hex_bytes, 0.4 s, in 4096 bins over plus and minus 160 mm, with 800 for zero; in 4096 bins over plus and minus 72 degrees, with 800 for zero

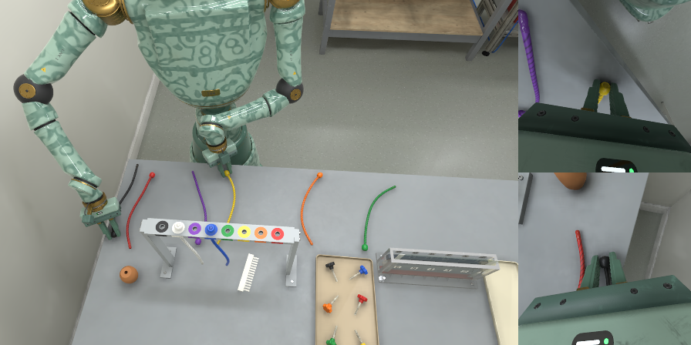R -488 1093 410, 19 87 -45, -93 0 -38, 18. L -125 1094 651, 15 96 -25, 84 1 54, 18. Base. Camera 1109, 0 86 51, 100 0 0

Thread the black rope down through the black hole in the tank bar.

8368007A2800800800FFF79B7E27BB80C800830FFF800800800
